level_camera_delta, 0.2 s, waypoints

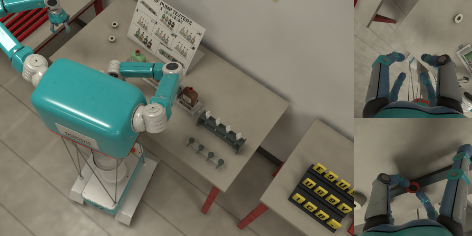R -231 1785 986, -1 100 0, -31 0 -95, 22, tips 0 -18 111, 95 0 109, 0 17 112, -92 0 112. L -497 1517 1182, -1 100 -1, 60 1 80, 50, tips 0 31 123, 32 0 123, 0 -32 123, -31 0 123. Base. Camera 1796, 4 91 42, 100 -4 0

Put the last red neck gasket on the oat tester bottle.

R500500501500500500484t500501498i497500503m500495496r501500500 L500500500500500500501t500500500i500500500m500499500r499500500 B500500500
